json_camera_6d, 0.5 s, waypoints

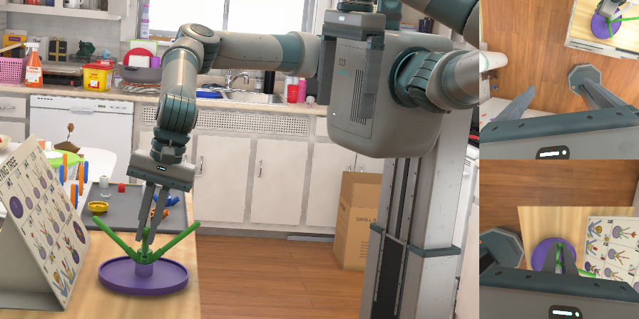R -190 155 1490, -26 94 21, -96 -27 2, 11. L 187 -98 1323, -9 97 22, -42 -23 88, 128. Camera 1519, 9 -97 -22
{"right": {"position": [-0.190, 0.155, 1.490], "rotation": [-0.073, 0.197, -0.978, -0.962, -0.273, 0.017], "gripper": 0.011}, "left": {"position": [0.187, -0.098, 1.323], "rotation": [-0.904, 0.016, -0.426, -0.418, -0.234, 0.878], "gripper": 0.128}}

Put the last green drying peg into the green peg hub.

{"right": {"position": [-0.195, 0.169, 1.513], "rotation": [-0.074, 0.198, -0.977, -0.962, -0.272, 0.017], "gripper": 0.000}, "left": {"position": [0.187, -0.098, 1.323], "rotation": [-0.904, 0.015, -0.426, -0.418, -0.233, 0.878], "gripper": 0.128}}
